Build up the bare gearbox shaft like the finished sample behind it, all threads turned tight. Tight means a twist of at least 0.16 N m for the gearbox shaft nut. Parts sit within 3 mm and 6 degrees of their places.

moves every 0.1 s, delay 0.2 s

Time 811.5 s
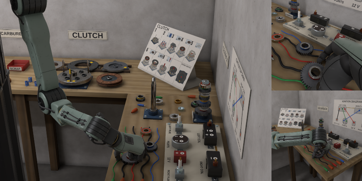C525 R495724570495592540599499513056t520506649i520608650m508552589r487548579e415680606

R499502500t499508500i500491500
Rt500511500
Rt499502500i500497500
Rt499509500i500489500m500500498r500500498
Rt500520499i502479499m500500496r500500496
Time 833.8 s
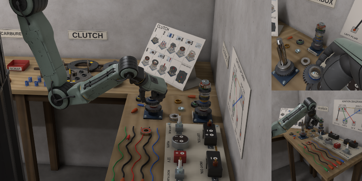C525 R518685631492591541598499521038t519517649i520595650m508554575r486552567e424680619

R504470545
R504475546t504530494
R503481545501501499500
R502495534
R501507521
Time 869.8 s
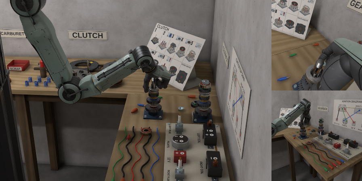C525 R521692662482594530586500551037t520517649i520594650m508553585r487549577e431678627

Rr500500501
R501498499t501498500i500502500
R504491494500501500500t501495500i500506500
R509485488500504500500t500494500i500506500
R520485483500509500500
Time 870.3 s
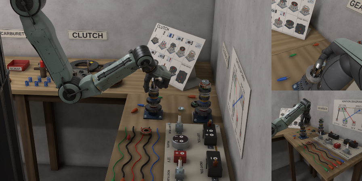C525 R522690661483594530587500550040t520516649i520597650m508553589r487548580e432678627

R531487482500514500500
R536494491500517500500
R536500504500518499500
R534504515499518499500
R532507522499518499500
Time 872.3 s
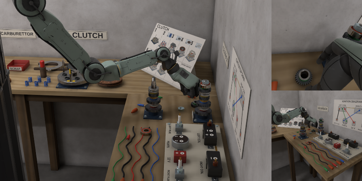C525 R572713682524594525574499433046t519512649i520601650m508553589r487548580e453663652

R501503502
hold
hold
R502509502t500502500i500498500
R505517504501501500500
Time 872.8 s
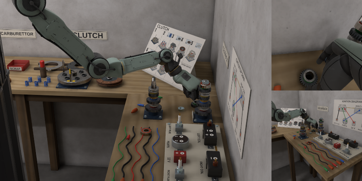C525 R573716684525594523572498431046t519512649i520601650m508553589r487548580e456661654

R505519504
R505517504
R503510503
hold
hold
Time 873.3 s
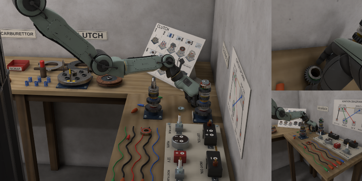C525 R576724686525594524572499430043t519513649i520599650m508553589r487548580e460657656

Rt500502500i500498500
Rt500505500i500494500
Rt500508500i500491500
Rt500511500i500490500
R500501499t500506500i499500500
Rt500505499i501494499m500500499r500500499
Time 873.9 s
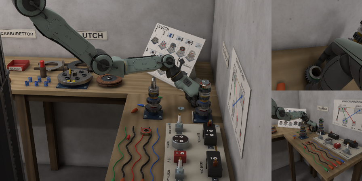C525 R576724686525594524572499430034t520519649i520591650m508553589r487548580e460657656

Rt500515497i502484497m500500496r500500497
Rt501525495i504473494r500500496
Rt500526495m500500496r500500496
Rt501529494i504473494m500500496r500500497
Rm500500496r500500497
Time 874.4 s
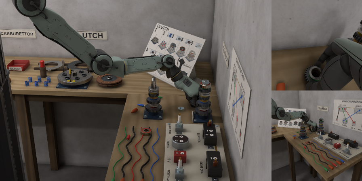C525 R576724686525594524572499430031t521520648i520589649m508553585r487548576e460657656

Rm500500496r500501497
Rm500500496r500501497
R500499500m500500496r500501497
R497489499
R494476497m500501498r500501497
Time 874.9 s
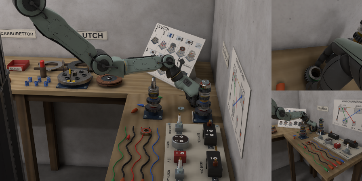C525 R576724686524594524571499430031t520520649i521588650m508553578r487549571e459658656

R487469495
R480467492
R476468490t503529494i502473493m500500499r500502499
R473468488
R471468487
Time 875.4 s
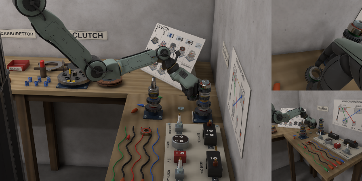C525 R567709682525594524571499430032t519521649i521589650m508554576r487551568e450666652

R468465487
R465463486499500500500
R463462484
R463461484
R463462484
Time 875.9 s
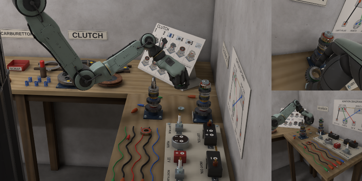C525 R549689674526594523571498430032t519520649i519589650m508554576r487552567e438673647

R462464484
R459468483
R458473482
R466488485
R477503490
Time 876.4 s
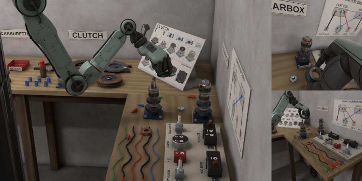C525 R527671665526594524571498430032t519520649i519589650m508554576r487552567e430677643

R489507495
Rt504529494
hold
hold
R500505500
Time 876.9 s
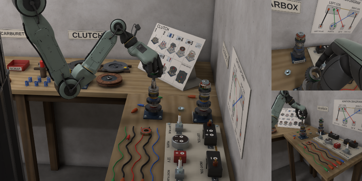C525 R521672662525594523571498430032t521520649i519589650m508554576r487552567e424679641

R500511501
R500513501
R499513500
R499514500
R500514500
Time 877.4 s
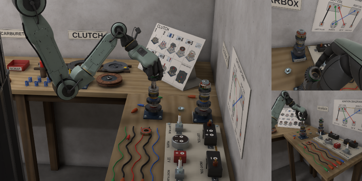C525 R521678662525594523571498430032t521520649i519589650m508554576r487552567e421680639

R500514500
R499515499
R499513500
R500510500t501522496i503480496
R500506500t500508499i501493499
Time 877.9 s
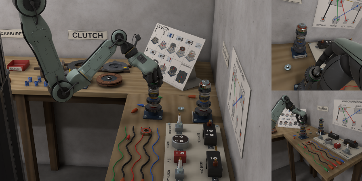C525 R521686662525594523571498430032t521520649i519589650m508554576r487552567e416682637

Rt500499500i500501500
hold
Rt500499500
Ri500501500
Rt500498500i500502500
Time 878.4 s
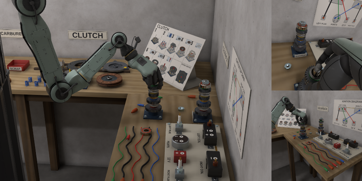C525 R521688662525594523571498430035t521518649i519591650m508554576r487552567e416682637

Rt499494500i500507500m500499504r500498503
Rt499495500i500506500m500499507r500497507
Rt499498500m500500507r500497508
Rt499501500i500501500m500500507r500498507
Rm500500507r500499505
Rr500500504
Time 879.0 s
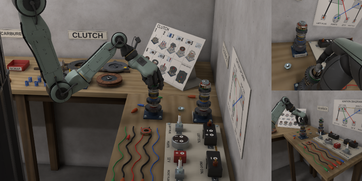C525 R521688662525594523571498430043t520513649i519597650m508553583r487549575e416682637

Rt500501500
hold
R499499499t500498500i500502500m500500501
R495498492500499500500t500498500
R491500484500497501500
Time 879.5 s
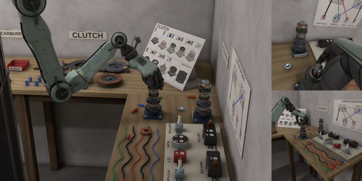C525 R521688662525594523571498430042t520515649i519598650m508553589r487548580e415682637

R488509472499494501500
R488520463497491502500
R490525459496491503500
R492526458496492503500
R492528459496492503500
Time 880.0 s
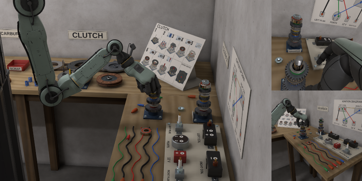C525 R515695646519596523580499440044t520513649i519599650m508553590r487548580e404684630

R492529460495491502500
R492528460496491501500
R493526462497492501500
R495522472498495501500
R498518484498497500500
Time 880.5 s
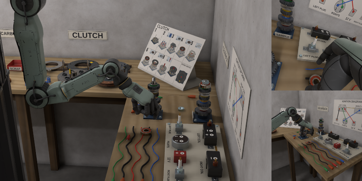C525 R510710623511598519589499454044t520513649i519599650m508553590r487548580e394684628

R499511494
hold
hold
hold
R502509502t500502500i501498500
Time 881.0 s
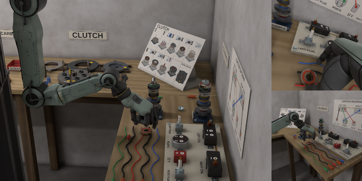C525 R510715619511598518590498457044t520513649i519599650m508553590r487548580e392684629

R503518503t500504500i501496500m500500499
R503520504t500510500i501490500m500500497r500500497
R502517503t500501500i500499500m499500500r500500501
R501510502m500500501r500500501
hold
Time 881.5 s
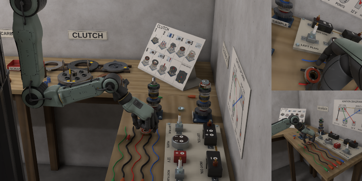C525 R511723620511598518590498457034t520520649i520592650m508553588r487548578e391684629

hold
Rt500501500i500498500
Rt500505500i500494500
Rt500509500i500491500
Rt500511500i500490500
Rt500503500i500498500r500500499
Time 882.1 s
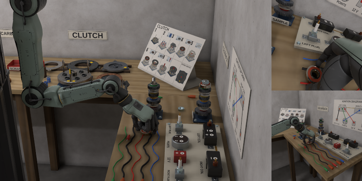C525 R511724621511598518590498457032t520520649i520590650m508553589r487548580e391684629

R500501500t500509498i501490498m500500497r500500497
Rt501518496i502482496m500500496r500500496
Rt502522495i503479495r500500496
Rt501524495i503478495m500500496r500500497
Rm500500496r500500497
Rm500500496r500500497
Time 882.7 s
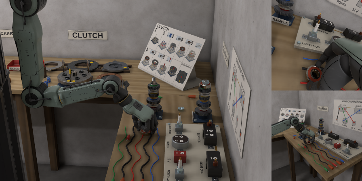C525 R511724621511598518590498457028t520523648i520588649m508553585r487548575e391684629

Ri503478495m500500496r500501497
R500500500500500500500m500500496r500501497
hold
R500499500m500501497r500501497
R500490501
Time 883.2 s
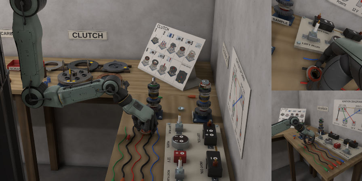C525 R511724621511598518590498457028t520523648i519588649m508553579r487549571e391684629

R500479505
R501468512t502523495r500502499
R502460519
R503458524
R503459528501499501500
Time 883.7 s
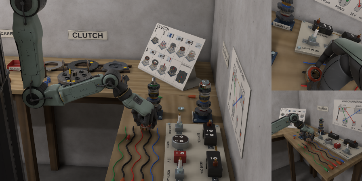C525 R511713624511598518590498456028t519523648i519588649m508554576r487551568e394684628

R503459529
R502459529
R502460528500499500500
R503460528
R505460529
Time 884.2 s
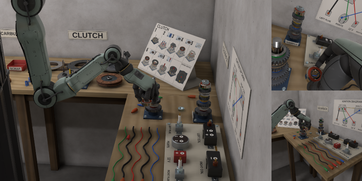C525 R512691640511598518590498457028t519524648i519588649m508554576r487552567e407683630

R509462531
R514469533
R518477533
R515492524
R509506514501499500500
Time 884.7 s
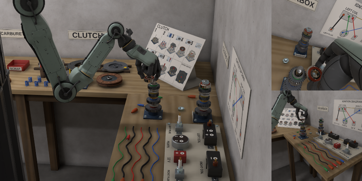C525 R517672657511598518591498458028t519524648i519588649m508554576r487552567e427679638

R504507505501499500500
R501502500
hold
hold
R500505500
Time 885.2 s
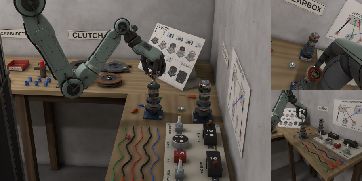C525 R521672662510598518591499458028t519524648i519588649m508554576r487552567e428678640

R499509500
R499511500
R499511500
R500511500
R500509500t502518497i502483497
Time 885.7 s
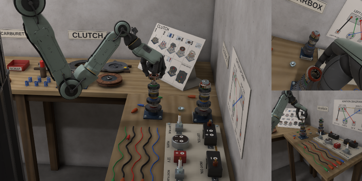C525 R521677662510598518591499458028t519524648i519588649m508554576r487552567e425679638

R500504500t501506499i501494499
Rt500499500i500501500
R500502500
Rt500499500i500501500
R500501500
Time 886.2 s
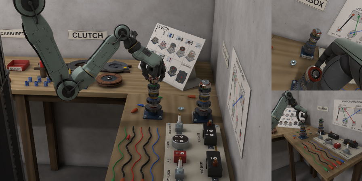C525 R521679662510598519591498458031t519522649i519589650m508554576r487552567e424680638

Rt500498500i500503500
Rt500495500i500505500m500499504r500498503
Ri500505500m500499508r500497507
Rt500497500i500502500m500498509r500497508
Rm500500507r500499507
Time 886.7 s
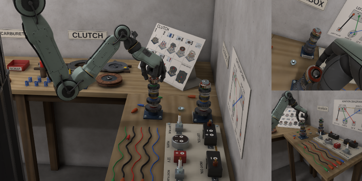C525 R521680662510598519591498458037t519517649i519594650m508553580r487550571e423680638

Rm500500505r500499505
Rt500501500
Rm500500502r500500502
hold
R500499500
R500491500
R500485500t500501500i500499500
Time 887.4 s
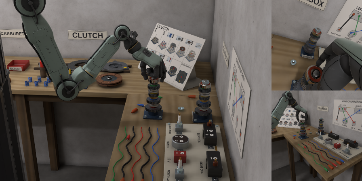C525 R521680662510598519591498458037t519517649i519595650m508552589r487548579e424680638

R501489500498499501500t500505500i500495500
R501496500497498502500t500508500i500492500
R500500501497498502500t500511500i500490500
R500500501497498502500t500510500i501489500
R500499500496498502500t500510500i501490500
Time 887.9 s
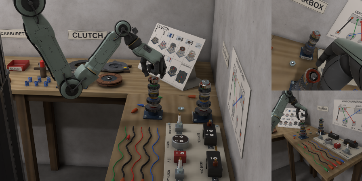C525 R521675662508598516592499460028t519523649i519589650m508552589r487549580e428679640

R501500500496498501500t500501500i500498500
R501501501496497501500t501508498i501492498m500500498r500500498
R500500501497497502500t500501500i500499500m499500500r500500501
R500500501497498502500i500501500r500500501
R500500501496498502500t501505499i501496499m500500499r500500499
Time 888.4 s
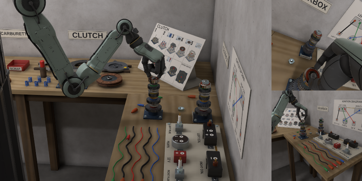C525 R521675662505599509593499464010t520535648i521576649m508552588r487549579e430678641

R500499501496498502500t500500501i500501501m500500501r500499500
R501500500497498501500t500502500i499501501m500500501r500499500
R500501500497497501500t501509498i501493498m500500499r500500498
R500501500497498502500t500501500i499500500m500500501r500501500
R500501500498499501500t499497501i499501501m500500501
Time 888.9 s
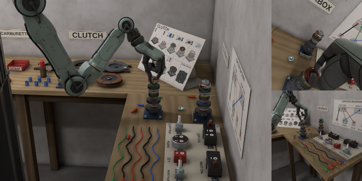C525 R521676662501600503595500468009t520536648i521577650m508552589r487548579e432677642

R500503500
Rr500500501
Ri500501500
Rt500497500
Ri500502500
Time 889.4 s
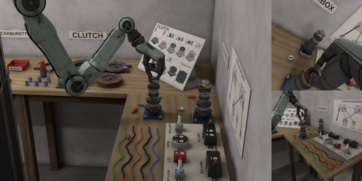C525 R521676662500600500595500470008t520537649i521576650m508552590r487549580e432677643

R500502500
R500505500
R500507500
R499509500
R500512500i499503501
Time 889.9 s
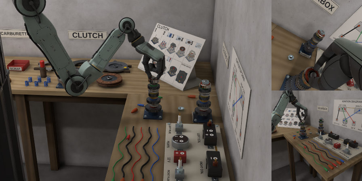C525 R521676662501600500595500470009t520536648i521576650m508552590r487549580e432677643

R500513500t500498501
R500514500t500501500i500499500m500500499
R500517500t501506499i501495499m500500497r500500497
R500519500t501507498i501493498m500499496r500500496
R500520500i501494499m500500496
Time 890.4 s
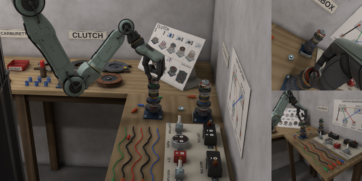C525 R521678662501600501595499470009t519536648i521576650m508552589r487549580e430677642

R500521500499500502500t501505499i500496499m500500496r500500497
R500523500t501506499i501496499m500500496r500500497
R500524501i501495499m500500496r500500497
R500525500t501506499m500500496r500501497
R501526500t501506499i501494499m500500496r500501497
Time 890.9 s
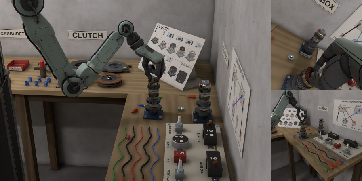C525 R521679662502600501595498470004t519539647i521573649m508552583r487549574e429678642

Rm500500496r500501497
Ri500495499m500501497r500501497
Rt501505500i500496499m500501498
Rt501504500i500497499m500501499r500501498
Rm500501499r500501499
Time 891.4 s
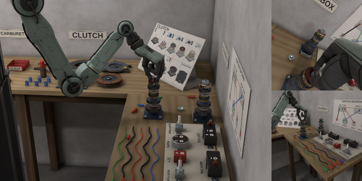C525 R521679662503600501595498470004t519539647i521572649m508553577r487550569e429678642

hold
Rt501505499i500495499
Rt501507499i501494499
R501524500i501493499
R501511500t501503500i500498500m500500502r500499502
R502497501t501498501i500503501m500498508r500497507
R505489504498499501500t500490501i498511501m500499512r500498510
R509484508499498500500t500486501i498515501m500499509r500500508
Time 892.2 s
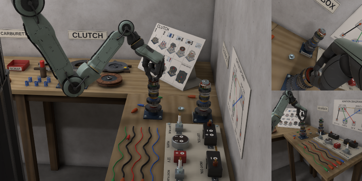C525 R521679662500600500595500470004t519539648i521572649m508553579r487550571e431677642

R520493515497495501500t500485501i498513501m500500506r500500505
R532507520495493501500t500492500
R538521519494492501500i500503500
R537530515492491501500
R531536511491491501500
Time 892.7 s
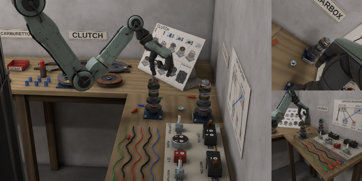C525 R534679670498600493598501480028t519523648i519588650m508552589r487549579e441672648

R524539508491492500500
R521542508492492499500
R520544510493492499500
R522543511495493499500
R522539510496494499500
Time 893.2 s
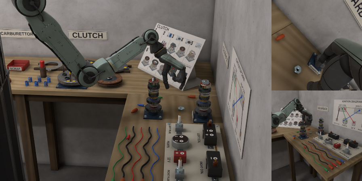C525 R548700675498597476600501495028t519523648i520589650m508552589r487549579e445669651

R515531505498496499500
R508523500
R503512498
hold
hold
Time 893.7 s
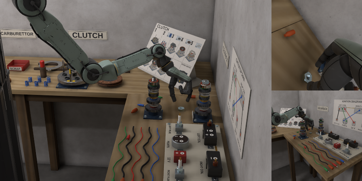C525 R556715677500596472600501501028t519523648i520589650m508552589r487549579e448667652

hold
R500509498500499499500t500501500i500499500
R500518496500498499500t500505500i500495500m500500499r500500499
R500521494t500501500i500499500m499500500r500500501
R500519494t500501500i500498500r500500501
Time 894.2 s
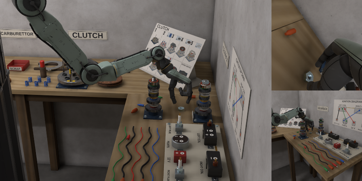C525 R556719676501596472600499502026t519525648i520587650m508552589r487549579e447668651

R500511497i500501500m500500501
R500503499501500500500
R499501500
Ri500498500
R500501500t500504500i500494500
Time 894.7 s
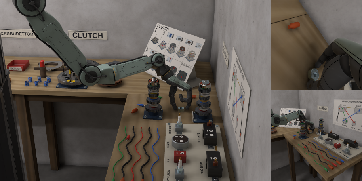C525 R556724675501596473600499503024t519526648i520587650m508552590r487549580e446668650

Rt500507500i501491500
Rt500510500i501489500
Rt500510501i501494500
Rt500504501
Rt501500499i501494498m500500499r500500499
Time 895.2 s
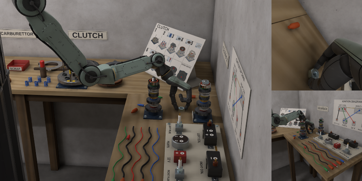C525 R556724675502596473600499503013t519534649i520580651m508552590r487549580e446668650

Rt501503498i501490497m500500497r500500497
Rt502507497i502487497m500499496r500500496
Rt501509498i501490498m500500496r500500496
Rt501510498m500500496r500500497
Rm500500496r500500497
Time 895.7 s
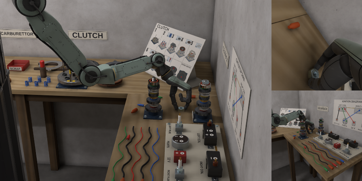C525 R556724675501596473600499503013t520533648i521577650m508552586r487549576e446668650

Rm500500496r500500497
R500499500m500500496r500501497
R498489500m500500496r500501497
R496476499500499500500t501508498i501491498m500500496r500501497
R490462498500497500500t501507498i501493498m500501497r500501497
